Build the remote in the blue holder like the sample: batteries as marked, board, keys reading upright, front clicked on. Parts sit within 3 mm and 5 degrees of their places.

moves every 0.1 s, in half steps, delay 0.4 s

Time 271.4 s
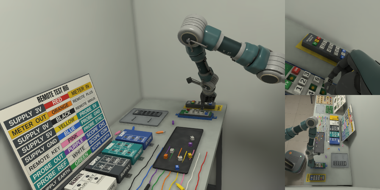C519 R574627551482597515544495589001t516534624i516556626m507545563r490543556l478542551e549516479

R503514500
R504508499
hold
R504500495
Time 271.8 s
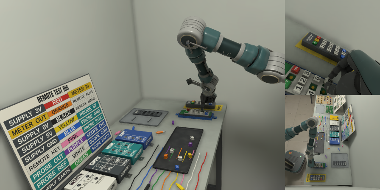C519 R574628551483597515544494589001t516534624i516556626m507545563r490543556l478542551e547518479

R504500495e500500503
R502502496e500502503
R502502499499500498500e498504501
R498502501495500489500e498502494
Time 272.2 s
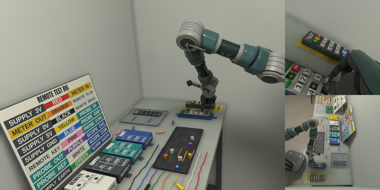C519 R574630551483597516544493589001t516534624i516556626m507545563r490543556l478542551e546521479

R496502505490500483500
R498500504491500487500
R501500502495500494500
hold
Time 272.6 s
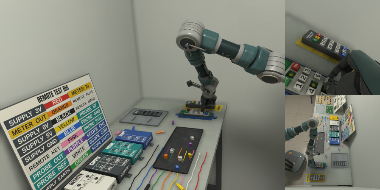C519 R574630550484598515544494589001t516534624i516556626m507545563r490543556l478542551e546521479

hold
hold
hold
Rt501508498i501493498
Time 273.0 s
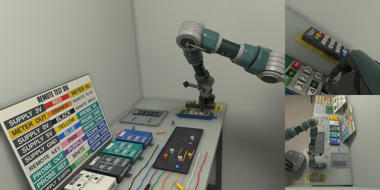C519 R574631551492599510544495590001t516534624i516556626m507545563r490543556l478542551e546520479

Rt500501500i500499500
Rt500499500i500501500
Rt500498500i500501500
Rt500498500i500502500
Rt500498500i500502500
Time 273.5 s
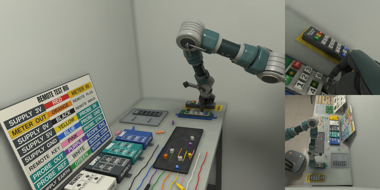C519 R574631551492599510544495590002t516534624i516557626m507545563r490543556l478542551e546520478

Rt500495500i499506500m500500502r500498502l500499501
Rt500497500m500497504r500499504l501497503
Rm500499507r500498507l501498505
Rm499500504l500499503
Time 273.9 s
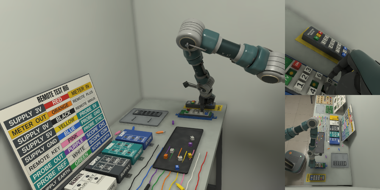C519 R574631551492599510544495590005t516532625i516559626m507545563r490543556l478542551e546520478

Ri500501499m499500503r500500504l500500502
Ri500500499m500500502r500500502l501499502
R502494499m500500502r500500502l501500502
R502484499m500500502
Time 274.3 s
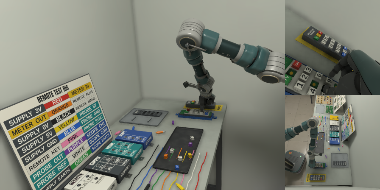C519 R574631551492599510544495590010t516528625i515564626m507543567r490542560l479539554e546520478

R500472497m500500502r500500502l500500502
R499462491500496500500m500500502r500499501
R492460471499490498500m500500502r500499501
R482466441496484498500m500501502l500501501
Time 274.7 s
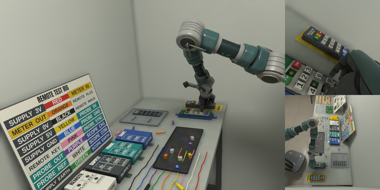C519 R574631551492599510544495590011t516528625i515565625m507543571r490541564l479538557e546520478

R467474410496482498500
R458480387498482497500
R453486373498482497500
R453490369498482497500
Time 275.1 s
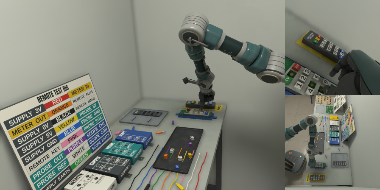C519 R573624548492599509541495591011t516528625i515565625m507543573r490540566l479538559e549514474

R451494370496482498500
R453498369496482498500
R453500369495482496500
R453502369495482496500
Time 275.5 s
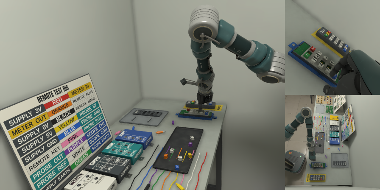C519 R565620528493600507529495595011t516528625i515565625m507544575r490540566l478539560e554510449

R450504369495482496500
R450506369496482498500e571498444
R450510369496482498500e555488470
R451512370496482498500e537482490
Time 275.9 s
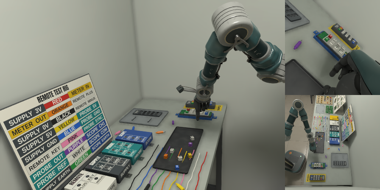C519 R556619502495600505517496598011t516528625i515565625m507544575r490540566l479539560e568511421

R453516376495482496500e517488500
R458518390495482496500e500492507
R466524411498484497500
R480530441499488498500e496528481
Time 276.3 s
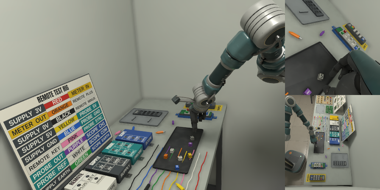C519 R546621476497600503505497600011t516528625i515565625m507544575r490540566l479539560e583512408

R490530465499490498500e498534477
R498518487e496520488
Re496508498
hold
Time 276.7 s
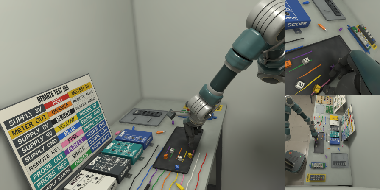C519 R537625454499600501493499600011t516528625i515565625m507544575r490540566l479539560e585511407

R503498500
hold
hold
hold
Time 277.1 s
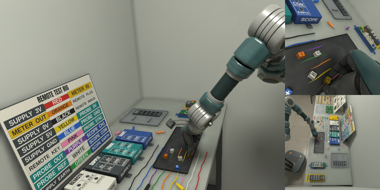C519 R535629449500600501488499599011t516528625i515565625m507544575r490540566l479539560e585515404

R502498499
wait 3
R509508516498504501500
R511518529498508501500
R511524526
R505522511
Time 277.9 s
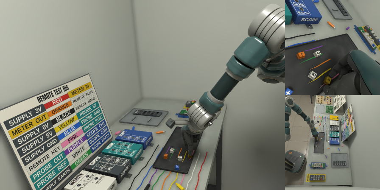C519 R535629449500600500489500599011t516528625i515565625m507544575r490540566l479539560e585515404

R503520500
R503516500
R503510500
Rt499501500
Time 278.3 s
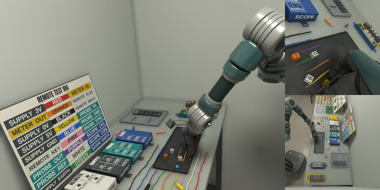C519 R536632453500600500492500600011t516528625i515565625m507544575r490540566l479539560e582517404

hold
hold
Rt499505500i500496500
Rt499505500
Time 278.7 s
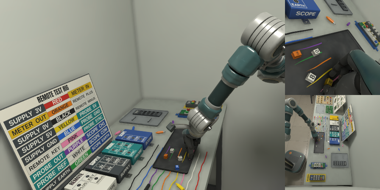C519 R536635453500600500492500600011t516529625i515565625m507544575r490540566l479539560e581520404

Rt499505500i500496500
Rt500505500i501495500
Rt500503499i500498499
Rt501507498i501493498m500500498r500500498l500500499
R503500500t502512496i502489496m500500497r500500497l501500497
Rt501513496i502488496m500500497r500500497
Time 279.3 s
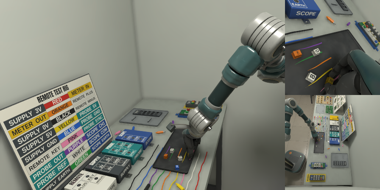C519 R536635453500600500492500600004t515533625i515562625m507544575r490540566l479539560e581520404

R503490500t501513496i502487496m500500497r500500497l501501497
R503474500m500500497r500500497
R505462511501514502500m500500497r500500497l500500498e498464524
R509456533502540503500i502488496m500500497r500500497l500500498e477456546
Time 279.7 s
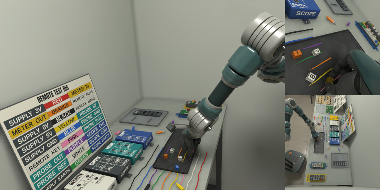C519 R536635453500600500492500600002t515535624i516560625m507544572r490540564l479539558e581520404

R513458569503562508500e451456569
R517462609505570506500m500500497r500501497l500501498e442466576
R524468636506572505500e434482577
R527474643508574504500m500500497l500501498e432496576
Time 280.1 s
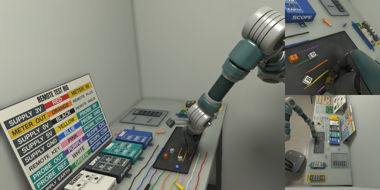C519 R537630454499600500498500600002t515535624i516560625m507544569r490540561l479540555e582516405

R525480645509574506500e429506583
R525484645511572505500m500500497r500501499l500501498
R523488646510572503500
R523490646510572500500
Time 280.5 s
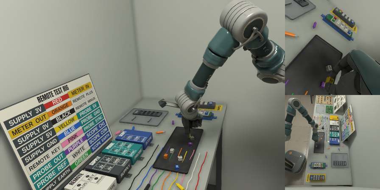C519 R540623476496600505545497589002t515535624i516560625m507544566r490541558l478541553e572509420

R523492646510572500500m500501500r499501499
R523496646510572500500
R523500646509572499500
R523506646510572497500
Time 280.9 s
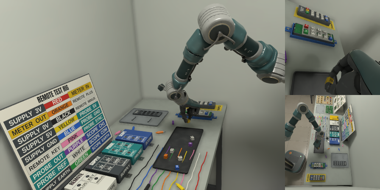C519 R545620505499599512583494556002t515535624i516560625m507544563r490542557l478542551e558510438

R520510631509572496500
R517516603509572496500
R513522569506562495500
R508528539505546496500
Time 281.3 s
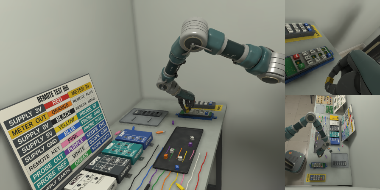C519 R549620534508598517599491509002t515535624i516560625m507545563r490542556l478542551e546519463

R504524516503528498500
hold
hold
hold
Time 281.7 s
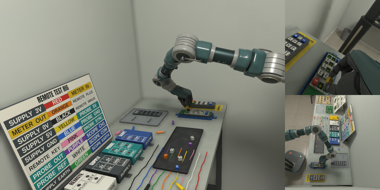C519 R552624553519597516592487463002t515535624i516560625m507545563r490542556l478542551e543534488

hold
R502502503500500503500
R502506503501500504500
R504510502
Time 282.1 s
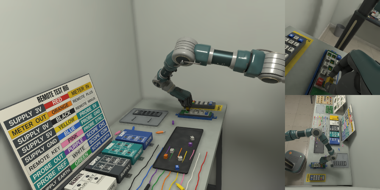C519 R552626554522597515588487455002t515535624i516560625m507545563r490542556l478542551e543538493

R503514500t503513496r500501500
R503514500
R503512500
R502506499
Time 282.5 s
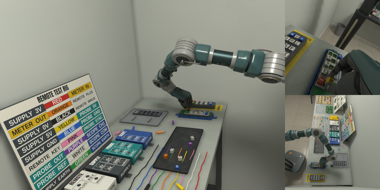C519 R552627555520597515589489455002t515535624i516560625m507545563r490542556l478542551e543538494

R500502497
R498500497
hold
R499500498t501513496
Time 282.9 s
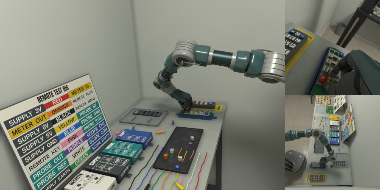C519 R552630555520597515589489455002t516535625i516560625m507545563r490543556l478542551e543539495

R502502499497502502500
R505502504483502507500
R509502509472502513500
R507502507475502510500
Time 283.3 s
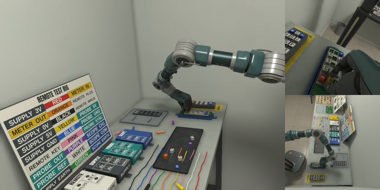C519 R552630555520597515589489455002t516535625i516560625m507545563r490543556l478542551e543540495

hold
R502498499498500501500
hold
hold
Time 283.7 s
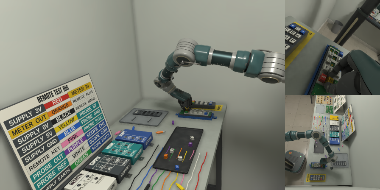C519 R552631555514599503589488455002t516535625i516560625m507545563r490543556l478542551e545540499

hold
Rt500507498i501494498
Rt500499500i500499500
Ri500501500
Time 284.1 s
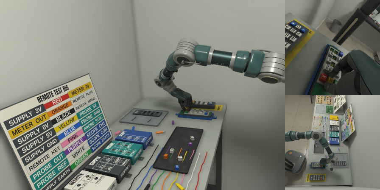C519 R552631555513599501589488455002t516535625i516560625m507545563r490543556l478542551e546540501

Rt500498500i500501500
Rt500498500i500502500
Rt500497500i499503500
Rt500497500i499504500
Ri500502500
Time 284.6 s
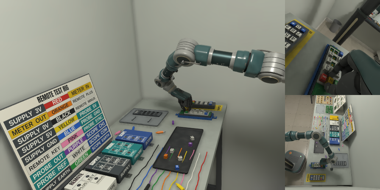C519 R552631555514599501589488455005t515534625i516561626m507545563r490543556l478542551e546540501

hold
hold
R502498499t500499500m500499504r500498503l500498503
R500494500i500499500m500499506r500497504
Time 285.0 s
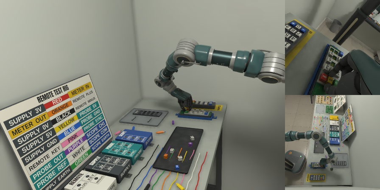C519 R552631555513599501589488455009t515531625i515564626m507545563r490543556l478542551e546540501

R500488500m499500505r500498506l501498506
R502478499m499500504
R503470493500498500500m499501503
R499462486501494502500m500500502r500500502l500500502e500474483
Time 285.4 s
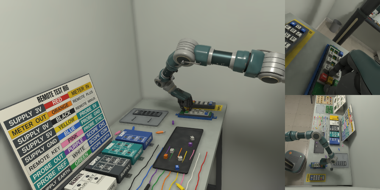C519 R552631555514599501589488455010t515530625i516565626m507545564r490542557l478542551e546540501

R492462461500490503500m500500502r500500502l500500502
R484466430500488503500m500500502r500500502
R476476399500486503500m500500502r500500502
R469482377500486503500m500500502l501500501
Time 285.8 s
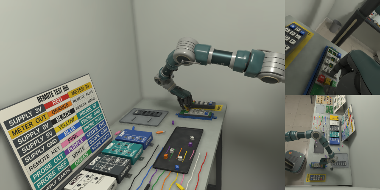C519 R552627555514599501589488456010t515529625i516565626m506544570r490540562l479539557e545538499

R466488367498486504500
R465492362498486504500m500499501
R467494361498486504500m500499501
R467496361498486504500
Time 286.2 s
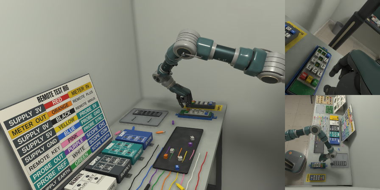C519 R548621543511599502592490463010t515529625i516564626m506544572r490540565l478539559e545529487

R465500362498486504500e517478421
R466502364498486504500
R466502364498486504500
R466504364498486504500
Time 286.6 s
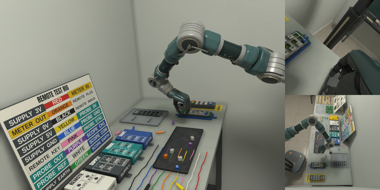C519 R541619516509600502596492472010t515529625i516564626m506544574r490540566l479539559e546520467

R465506362496486505500
R466508364496486505500
R466510364496486505500e518534416
R468512366498486504500e525562391
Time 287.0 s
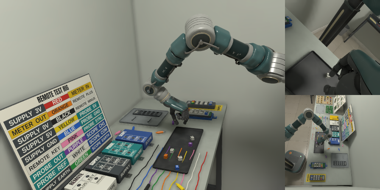C519 R533619489506600503598495482010t515529625i516564626m506543574r490540566l479539559e550517450

R469518372497486502500e525572398
R473522387497484502500
R480526414495486504500
R488530445496490505500
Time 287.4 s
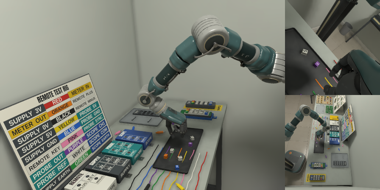C519 R526621462503600502600497492010t515529625i516564626m506543574r490540566l479539559e554519434

R495526472498494504500
hold
hold
hold
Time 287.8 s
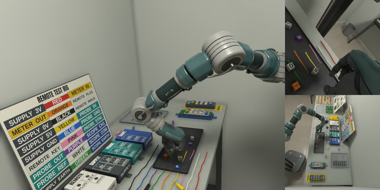C519 R520625438502600501600498503010t515529625i516564626m506543574r490540566l479539559e558530419

hold
hold
hold
R515508494
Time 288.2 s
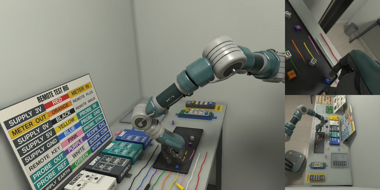C519 R519629435500600500600500505010t515529625i516564626m506543574r490540566l479539559e558533417

R526518489
R523522491
R512520496
R503520500
R503518500
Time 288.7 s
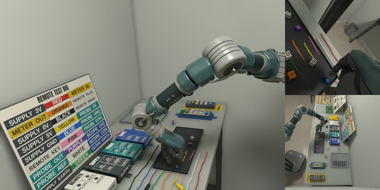C519 R519629435500600500600500505010t515529625i516564626m506543574r490540566l479539559e558533417

R503510500
hold
hold
hold
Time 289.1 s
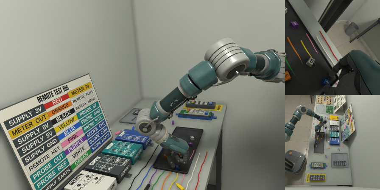C519 R522634433500600500600500505010t515529625i516564626m506543574r490540566l479539559e559535415

R503504500
Rt500499500
R503502500
hold
R503500500
hold
R503498500
R503496500
Rt500498500
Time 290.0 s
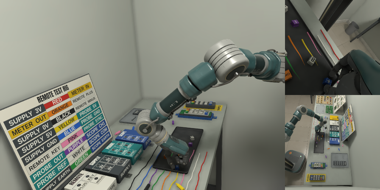C519 R522634433500600500600500505009t515529624i516564626m506543574r490540566l479539559e559536415

R503494500t500499500
hold
R503494500t500501500
R503494500
hold
R503496500
R503496500
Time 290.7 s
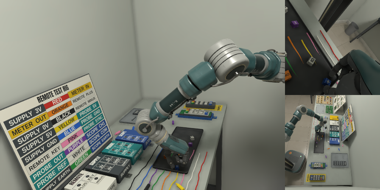C519 R522634433500600500600500505011t515528624i516564626m506543574r490540566l479539559e559535415

R503494500
hold
R504496499
R504496499
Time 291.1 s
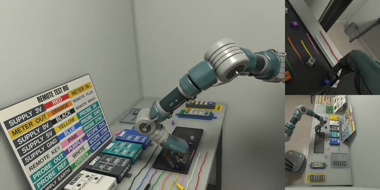C519 R522633433500600500600500505010t515529624i516564626m506543574r490540566l479539559e559535415

R503494500
R503494500
R503494500
hold
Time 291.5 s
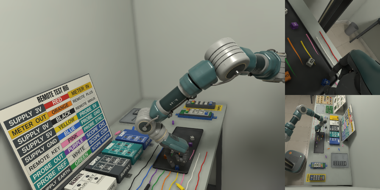C519 R522632433500600500600500505010t515529624i516564626m506543574r490540566l479539559e559534415

R503496500
R503496500
R503494500
R503494500
